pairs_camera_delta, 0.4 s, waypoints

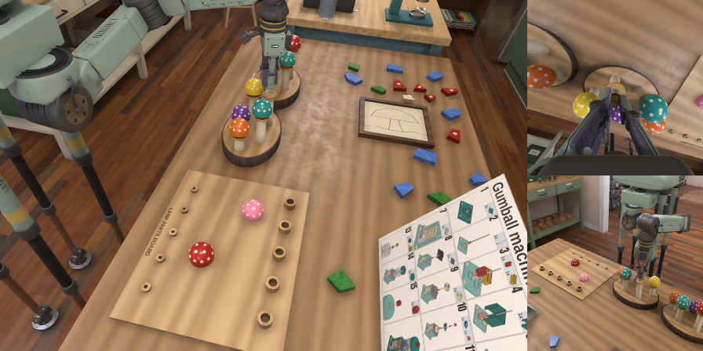R 18 -264 970, -3 70 71, 13 71 -69, 12. Base. Camera 689, 5 -70 -71

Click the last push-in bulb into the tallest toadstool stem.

position x=+1 y=-1 z=-1 rotation rx=-0.2 ry=-0.8 rz=+0.7 grip=-12 | base forward=+0 left=+0 turn_left=+0.0
